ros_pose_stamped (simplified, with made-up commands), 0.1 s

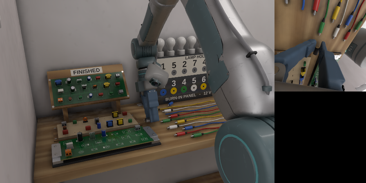R 504 -194 27, -31 10 -95, -90 30 33, 14. Base. Camera -98 347 398, 75 -58 -32, -62 -78 -3
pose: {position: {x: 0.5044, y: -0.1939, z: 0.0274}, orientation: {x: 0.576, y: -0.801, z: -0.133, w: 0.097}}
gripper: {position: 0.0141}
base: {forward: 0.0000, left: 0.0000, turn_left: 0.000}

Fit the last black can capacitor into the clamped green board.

pose: {position: {x: 0.5051, y: -0.1937, z: 0.0300}, orientation: {x: 0.576, y: -0.801, z: -0.133, w: 0.097}}
gripper: {position: 0.0124}
base: {forward: -0.0002, left: 0.0000, turn_left: 0.000}
